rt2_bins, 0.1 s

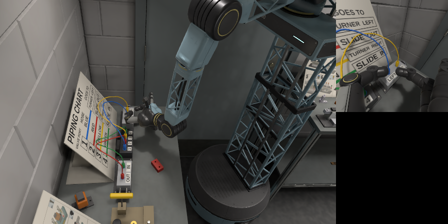R 704 -130 119, 36 -85 -38, -92 -40 3, 15, tips 0 -20 158, 30 123 159, 0 18 160, -30 124 158. Camera 958 721 955, -34 -65 -68, -92 38 9

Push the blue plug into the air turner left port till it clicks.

0 117 138 135 125 135 143 218 128 126 128 128 128 128 128 130 128 128 128 128
